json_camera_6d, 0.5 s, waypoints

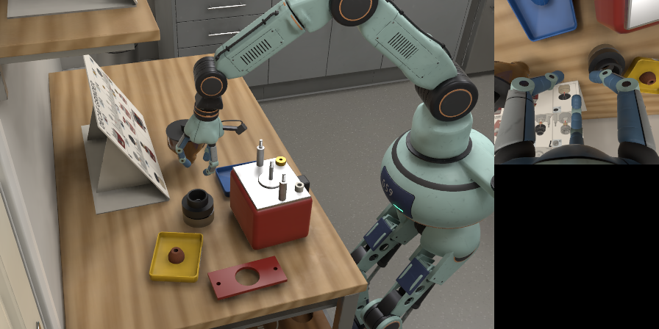R -118 -4 1434, -14 76 63, -43 53 -73, 45, tips 0 -31 146, 26 16 146, -27 15 147. Base. Camera 1002, 2 -79 -61
{"arm": {"position": [-0.118, -0.004, 1.434], "rotation": [0.892, 0.372, -0.256, -0.430, 0.527, -0.733], "gripper": 0.045, "thumb": [0.000, -0.031, 0.146], "index": [0.026, 0.016, 0.146], "middle": [-0.027, 0.015, 0.147]}, "base": [0.000, 0.000, 0.000]}

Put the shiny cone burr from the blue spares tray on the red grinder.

{"arm": {"position": [-0.025, -0.018, 1.510], "rotation": [0.940, 0.244, -0.238, -0.337, 0.573, -0.747], "gripper": 0.045, "thumb": [0.000, -0.031, 0.146], "index": [0.026, 0.016, 0.147], "middle": [-0.027, 0.015, 0.147]}, "base": [0.000, 0.000, 0.000]}
